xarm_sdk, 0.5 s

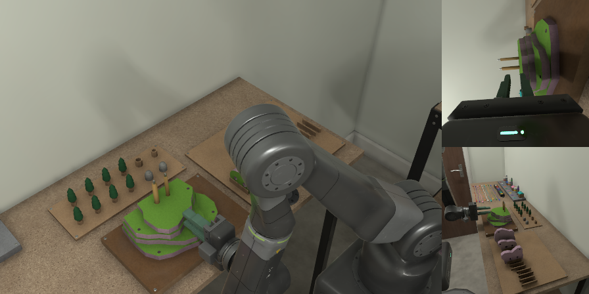R 421 260 92, 100 0 -6, -6 -1 -100, 20. Base. Camera -143 697 972, 53 -50 -68, -69 -72 -1
arm.set_servo_cartesian([420.8, 259.7, 92.3, -93.4, -0.3, -89.8])
arm.set_gripper_position(158)
base.move(0.0, 0.0, 0.0)

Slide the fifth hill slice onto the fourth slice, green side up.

arm.set_servo_cartesian([426.4, 248.0, 196.4, -97.5, -1.6, -85.4])
arm.set_gripper_position(220)
base.move(0.0, 0.1, 0.0)
